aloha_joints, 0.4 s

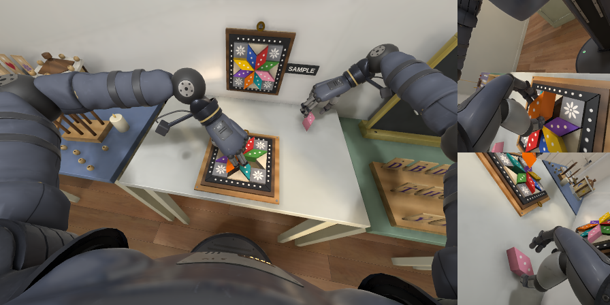R joints 87 35 -89 48 127 -84 -99, 640 -246 69, 13 5 -99, -28 96 1, 52, tips 15 13 125, 24 80 126, 6 80 125, -10 40 66, -22 39 60. L joints 89 43 -90 120 116 -58 -72, 374 33 97, 21 -21 -95, 70 72 -1, 30, tips 15 -23 124, 24 -67 126, 7 -68 125, -10 -43 56, -22 -42 50. Torso joints 592. Base. Camera 121 10 492, 56 8 -83, 14 -99 0
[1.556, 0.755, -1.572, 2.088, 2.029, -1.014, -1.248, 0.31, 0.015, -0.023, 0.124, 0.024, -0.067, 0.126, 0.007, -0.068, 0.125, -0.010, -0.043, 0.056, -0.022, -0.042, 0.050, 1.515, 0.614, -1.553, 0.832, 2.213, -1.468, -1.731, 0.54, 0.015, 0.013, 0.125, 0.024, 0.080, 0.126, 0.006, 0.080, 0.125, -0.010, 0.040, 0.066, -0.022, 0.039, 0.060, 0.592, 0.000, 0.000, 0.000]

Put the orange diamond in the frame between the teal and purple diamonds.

[1.542, 0.751, -1.574, 2.087, 2.031, -1.017, -1.267, 0.15, 0.016, -0.036, 0.121, 0.023, -0.059, 0.124, 0.006, -0.063, 0.123, -0.010, -0.042, 0.056, -0.021, -0.041, 0.051, 1.502, 0.614, -1.551, 0.835, 2.202, -1.455, -1.743, 0.53, 0.015, 0.015, 0.125, 0.024, 0.078, 0.126, 0.006, 0.078, 0.125, -0.010, 0.040, 0.066, -0.021, 0.039, 0.060, 0.592, 0.000, 0.000, 0.000]
